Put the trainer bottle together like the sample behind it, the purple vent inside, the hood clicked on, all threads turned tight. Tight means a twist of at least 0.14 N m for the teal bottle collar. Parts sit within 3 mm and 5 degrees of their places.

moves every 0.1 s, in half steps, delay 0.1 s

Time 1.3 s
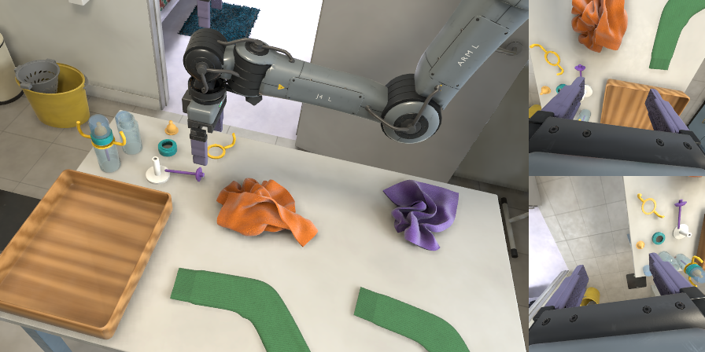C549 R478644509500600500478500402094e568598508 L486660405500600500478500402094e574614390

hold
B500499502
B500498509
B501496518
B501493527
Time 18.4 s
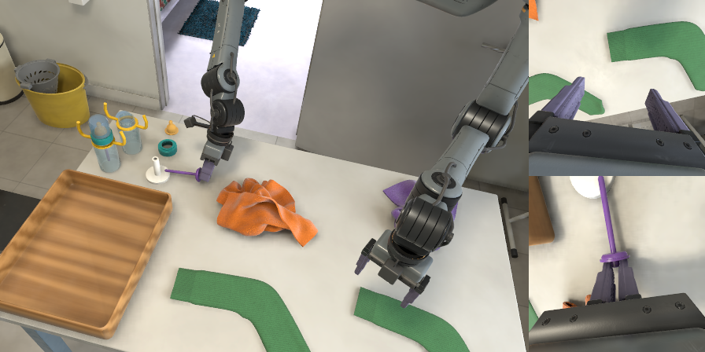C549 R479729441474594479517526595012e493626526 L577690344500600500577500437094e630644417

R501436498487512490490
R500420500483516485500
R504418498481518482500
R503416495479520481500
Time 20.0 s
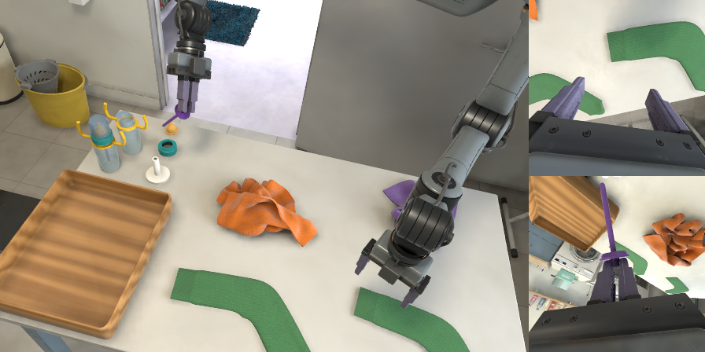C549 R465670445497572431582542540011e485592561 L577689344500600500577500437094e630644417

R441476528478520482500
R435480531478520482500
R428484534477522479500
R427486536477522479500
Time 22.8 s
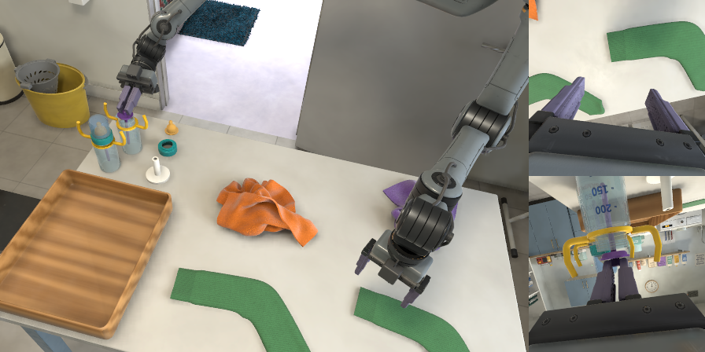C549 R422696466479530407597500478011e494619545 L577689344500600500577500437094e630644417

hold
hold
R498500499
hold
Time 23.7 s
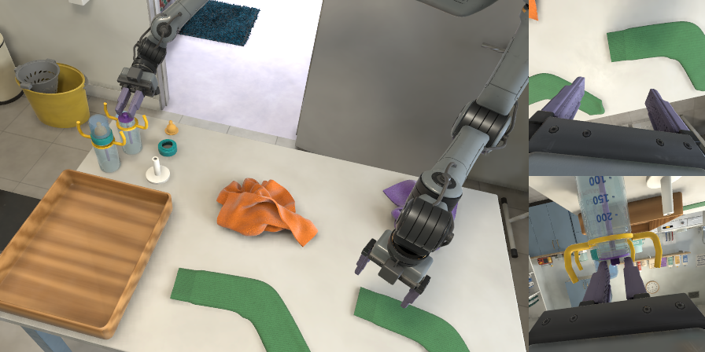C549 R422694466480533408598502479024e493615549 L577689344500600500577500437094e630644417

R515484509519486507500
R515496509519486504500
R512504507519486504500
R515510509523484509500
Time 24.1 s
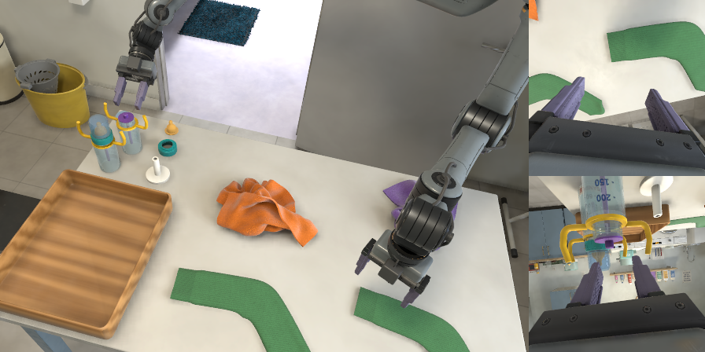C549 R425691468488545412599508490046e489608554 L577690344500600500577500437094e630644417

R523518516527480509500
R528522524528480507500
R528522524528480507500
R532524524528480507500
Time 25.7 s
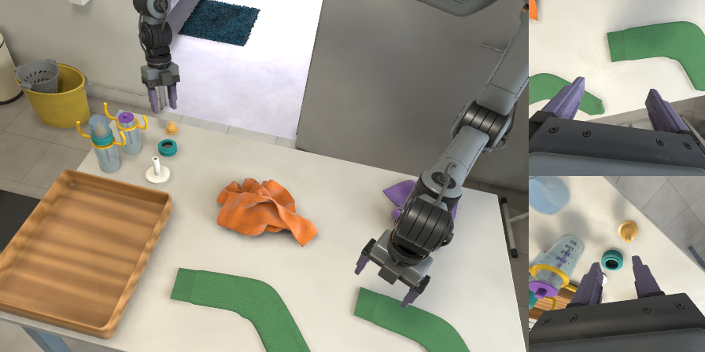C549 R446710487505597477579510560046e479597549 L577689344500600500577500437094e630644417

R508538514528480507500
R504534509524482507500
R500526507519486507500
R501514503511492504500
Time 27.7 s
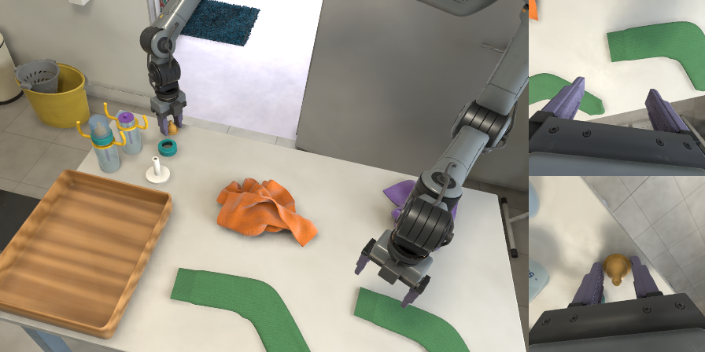C549 R448732490500600500568500573031e481612535 L577690344500600500577500437094e630644417

hold
hold
R498464499500490500495
R495426497500480500500
R483408490500474500500
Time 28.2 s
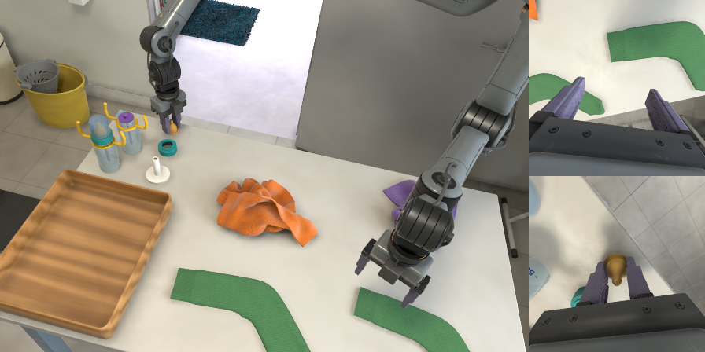C549 R448726490500600500564501577030e479607539 L577689344500600500577500437094e630644417

R476410478501470498500
R472426472501468498500 L501500498
R466442471500466500500
R457448463500464500500
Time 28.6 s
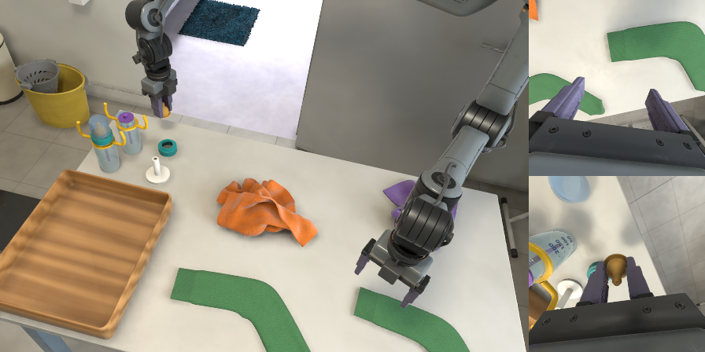C549 R442708485500600500545500589030e474599539 L577690344500600500577500437094e630644417

R446448454500464500500
R441446446500464500500
R442448449500466500500
R451456457500468500500
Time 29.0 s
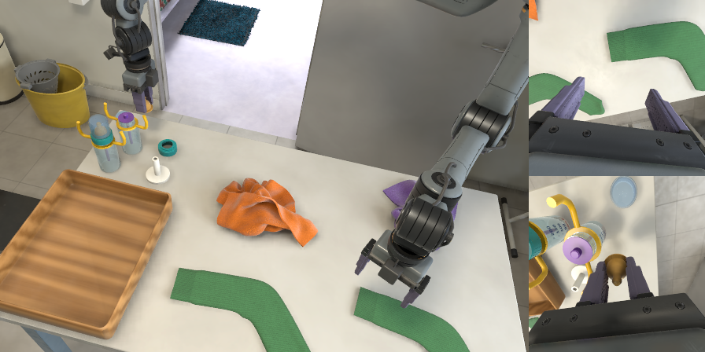C549 R430697475500600499519501598030e470597527 L577690344500600500577500437094e630644417

R464470467502472501500
R477494479502480501500
R486512489500486500500
R492516493500490500500
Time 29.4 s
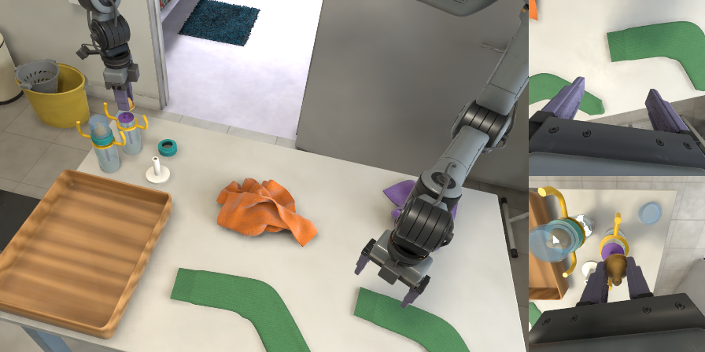C549 R423692469500600500500500600030e468596519 L577690344500600500577500437094e630644417

R496510495500494500500
R497506498
hold
hold
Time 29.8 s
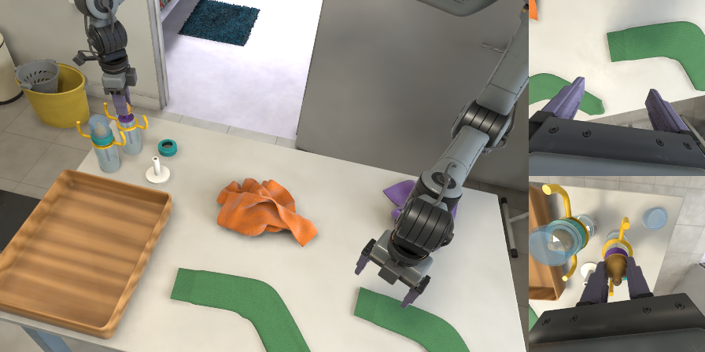C549 R422694468500600500496500600030e468597517 L577690344500600500577500437094e630644417

hold
R502508501
R502518501
R501526498
R501528498499500502514
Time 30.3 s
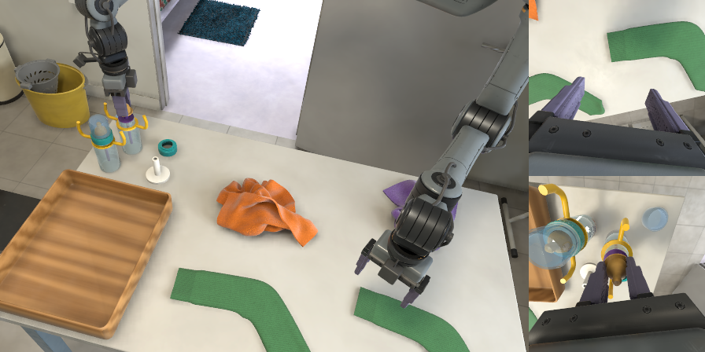C549 R422697468500600500496500600030e469598516 L577690344500600500577500437094e630644417

R500518500
R499506502500500500500
hold
hold
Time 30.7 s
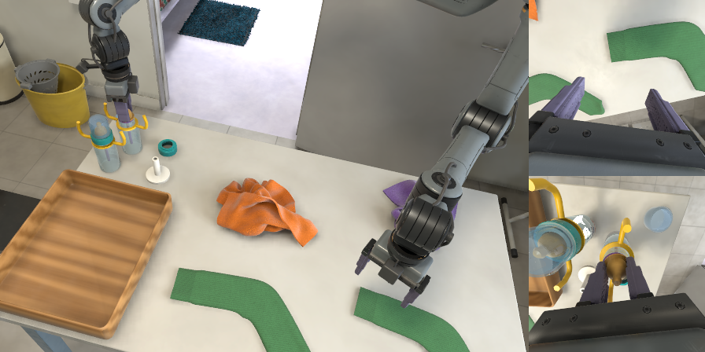C549 R422700468500600500496500600036e469599515 L577690344500600500577500437094e630644417

hold
hold
hold
R500468500
R502440501500500500525
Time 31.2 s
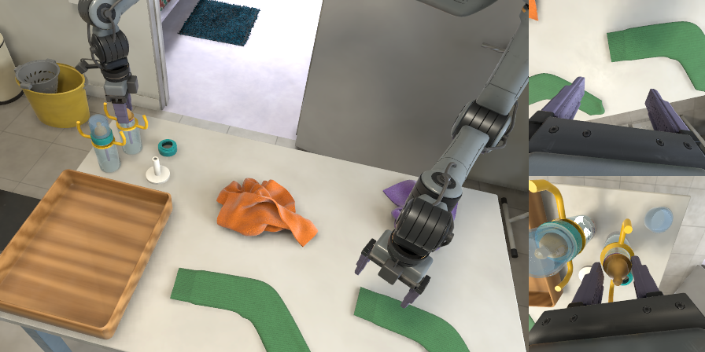C549 R423699468500600500496500600044e469598516 L577690344500600500577500437094e630644417

R498440503
R502458501500496500500
R505474496498490499500
R506484494498484499500
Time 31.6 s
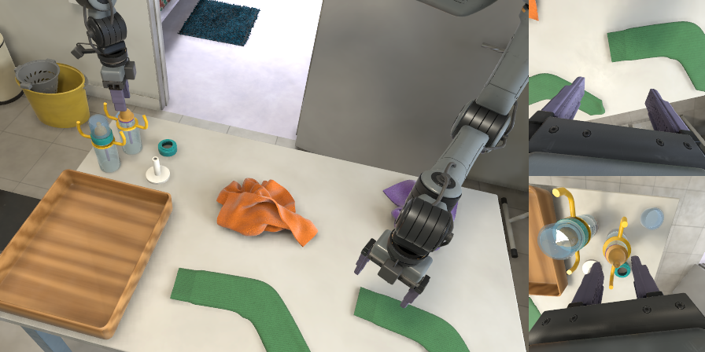C549 R423688468499600499494501600051e467594521 L577690344500600500577500437094e630644417

R510488492500476500500
R512490491500470500500
R515492490500466500500
R516496489502464501500
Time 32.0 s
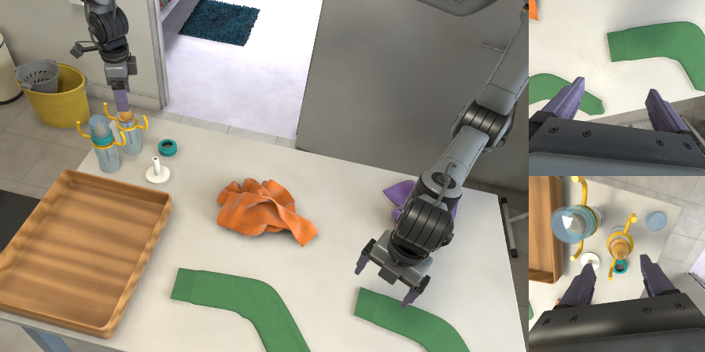C549 R425685466500600499475501597069e467593522 L577690344500600500577500437094e630644417

R518500485502464501500
R519504483502464501500
R518506485503464502500
R518508485503464502500
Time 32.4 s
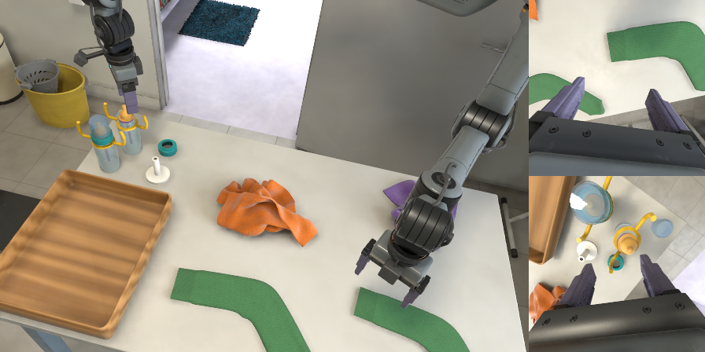C549 R429685463499600500449499586069e467593521 L577690344500600500577500437094e630644417

R517510482504464500500
R518514481504466500500
R521516480504466500500
R521518484506464501500
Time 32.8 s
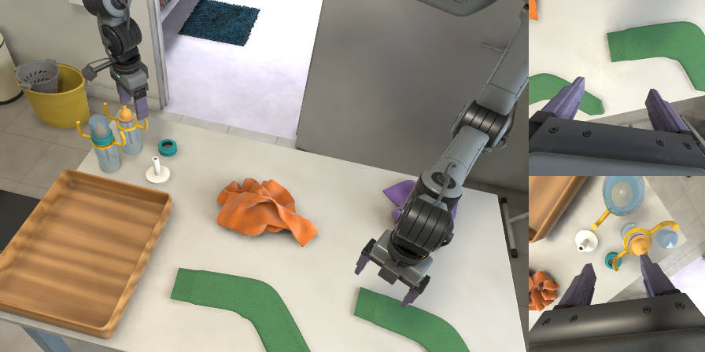C549 R433688459498600503428496569069e467594517 L577690344500600500577500437094e630644417

R519518483506464501500
R518520481506464501500
R520524482507466500500
R519526483507466500500
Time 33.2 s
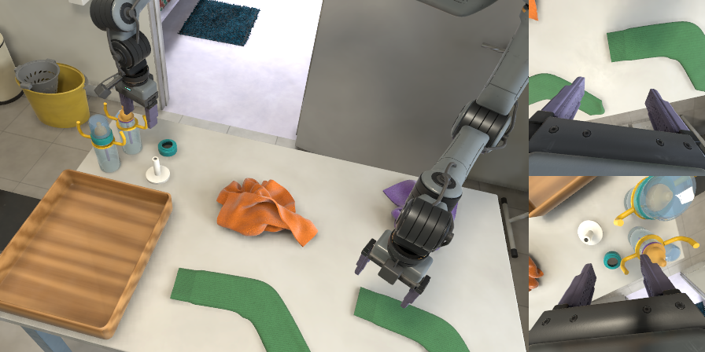C549 R437692455495600507411493546069e468596511 L577690344500600500577500437094e630644417

R519526483507464500500
R518528485507464500500
R520530486507466500500
R518530490507466500500
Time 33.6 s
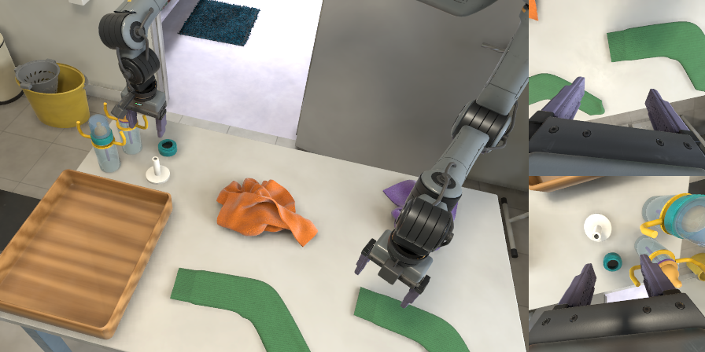C549 R442699452493599511402491520069e469599505 L577690344500600500577500437094e630644417

R516530493507466500500
R515532495507466500500
R514532499507464500500
R512532503508464498500
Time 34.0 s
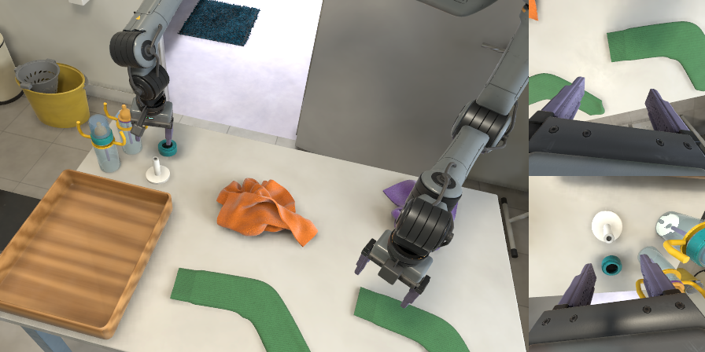C549 R445706451490598515401491493069e471601501 L577690344500600500577500437094e630644417

R510530511508466498500
R508530514507466500500
R507528523505464499500
R506526529507464497500
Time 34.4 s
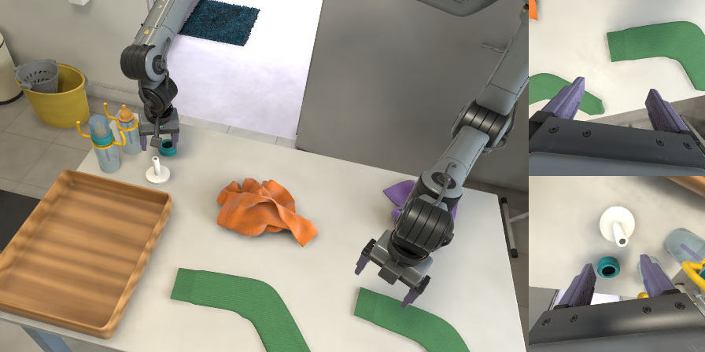C549 R447712453487598518406494466069e472603500 L577690344500600500577500437094e630644417

R502526536505466499500
R501524538505466499500
R501520545505466499500
R498518546505466499500
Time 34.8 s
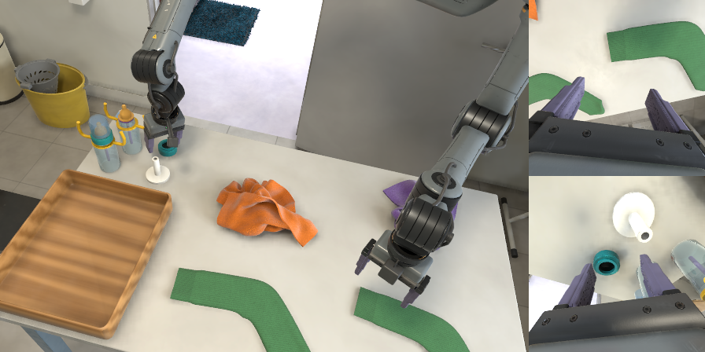C549 R448718461483597518419497442069e471603505 L577690344500600500577500437094e630644417

R498514543504472498500
R498510534504478498500
R498504520
hold
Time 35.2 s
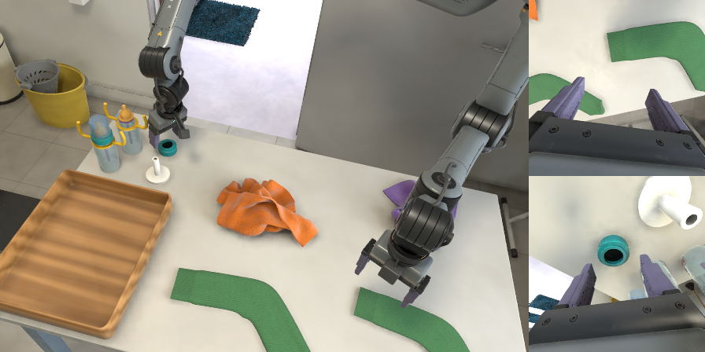C549 R447721470481597518432500427069e470602510 L577690344500600500577500437094e630644417

R500500500
R500500500500500500500
R500504500
R500524500
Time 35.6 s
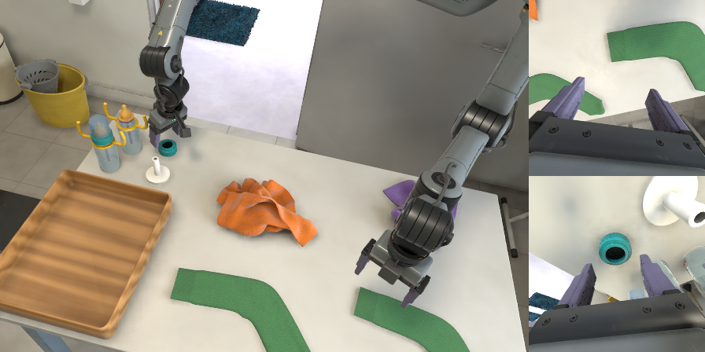C549 R447721470481597518432500427069e471602510 L577690344500600500577500437094e630644417

R502546501
R504548500
R501534498
R498518499
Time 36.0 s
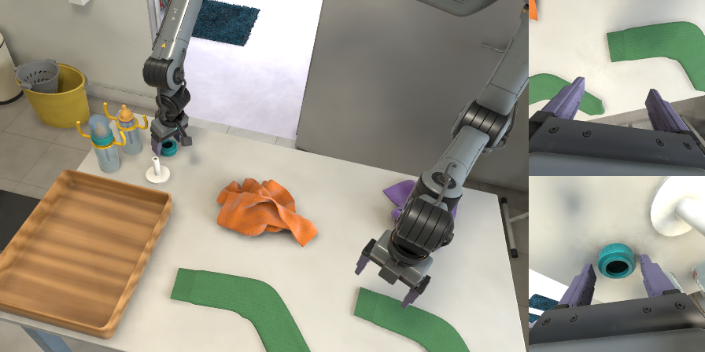C549 R448730470481597518432500427069e474607506 L577690344500600500577500437094e630644417

hold
hold
R500498500499500502474
hold
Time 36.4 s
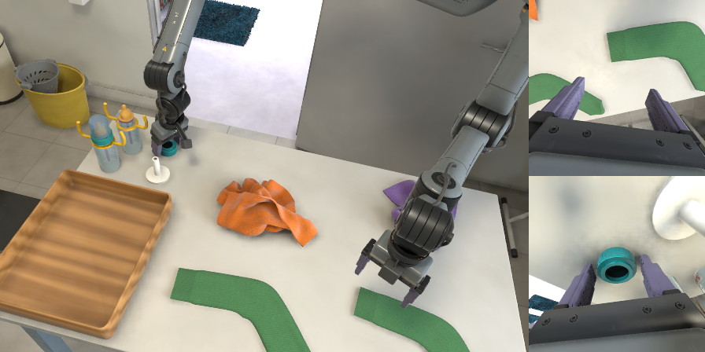C549 R448731469481597517432500427069e474607506 L577690344500600500577500437094e630644417

hold
hold
hold
hold
